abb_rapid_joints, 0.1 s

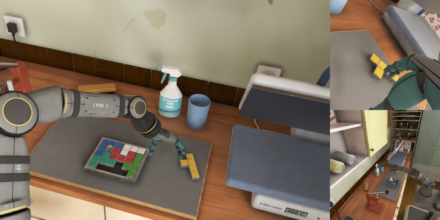R joints -36 47 -63 97 15 38 51, 524 -175 929, 0 1 -100, 30 -95 -1, 81, tips 13 -8 104, 18 86 105, 4 87 105. Torso joints 536. Base. Camera -159 -302 1656, 76 16 -62, 26 -96 8
MoveAbsJ [-35.8,47.3,-63.4,96.9,15.5,37.7,51.4], vmax, fine, tool0;
g_MoveTo 80.6;
Set_thumb [12.8,-7.7,104.1];
Set_index [18.0,86.0,105.3];
Set_middle [3.6,87.2,105.0];
Set_torso [535.8];
Set_base [0.0,0.0,0.0];

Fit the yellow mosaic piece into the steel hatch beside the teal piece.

MoveAbsJ [-21.6,47.7,-55.9,90.3,16.8,33.1,40.9], vmax, fine, tool0;
g_MoveTo 80.0;
Set_thumb [13.1,-7.8,104.1];
Set_index [18.0,86.4,105.5];
Set_middle [3.6,87.0,105.0];
Set_base [-0.1,-0.1,0.0];
